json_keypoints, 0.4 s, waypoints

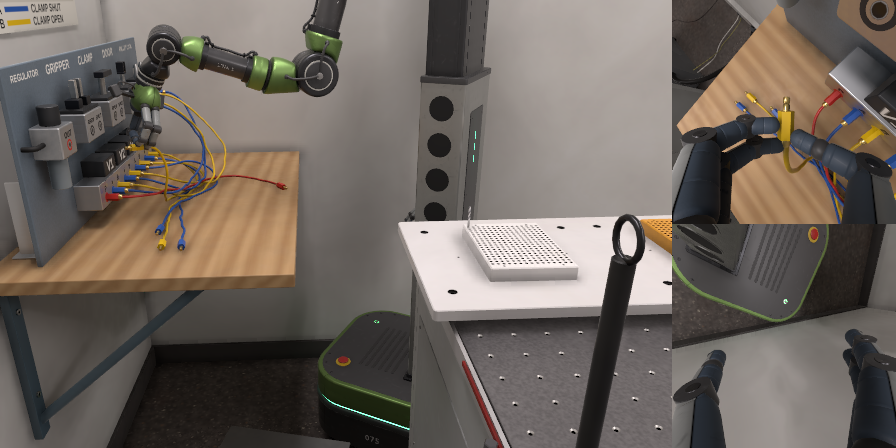R 5 -217 624, 37 16 -92, 78 48 40, 126, tips 0 -75 146, 12 74 147, -12 74 147. L 428 595 1032, -14 43 -89, 92 -29 -28, 7, tips 0 15 129, 12 -13 130, -12 -6 131. Base. Camera -541 1504 1346, 43 -82 -37, -89 -46 -1
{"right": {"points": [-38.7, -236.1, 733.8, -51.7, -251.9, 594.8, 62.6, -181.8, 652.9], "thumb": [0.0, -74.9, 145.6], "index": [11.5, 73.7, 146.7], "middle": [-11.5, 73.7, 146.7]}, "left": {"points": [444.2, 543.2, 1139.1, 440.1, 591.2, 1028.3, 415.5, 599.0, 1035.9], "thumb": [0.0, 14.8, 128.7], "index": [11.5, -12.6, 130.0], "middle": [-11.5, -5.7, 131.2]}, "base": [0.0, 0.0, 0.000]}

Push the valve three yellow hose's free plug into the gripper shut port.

{"right": {"points": [-38.8, -236.1, 733.8, -51.6, -251.9, 594.8, 62.6, -181.8, 653.0], "thumb": [0.0, -74.8, 145.6], "index": [11.5, 73.6, 146.8], "middle": [-11.5, 73.6, 146.8]}, "left": {"points": [448.7, 524.5, 1154.6, 445.5, 577.6, 1046.6, 430.7, 588.6, 1054.3], "thumb": [0.0, 11.9, 127.3], "index": [11.5, -12.1, 129.8], "middle": [-11.5, -2.3, 129.3]}, "base": [-0.1, -0.1, 0.000]}
